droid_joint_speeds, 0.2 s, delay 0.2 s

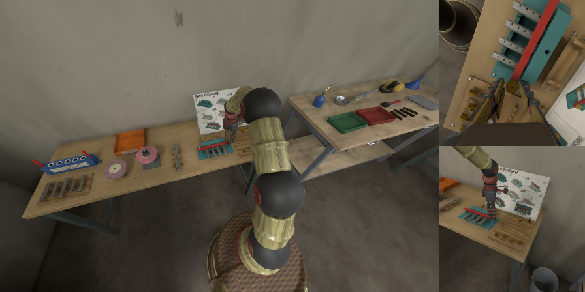R joints 13 23 31 77 0 49 -127, 654 -148 67, 0 0 -100, 92 40 0, 35. Torso joints 213. Camera 50 162 841, 58 -23 -78, -36 -93 0

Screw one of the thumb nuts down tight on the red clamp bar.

[0.00, 0.01, -0.01, -0.01, 0.01, 0.01, -1.17, 0.82, 0.000]
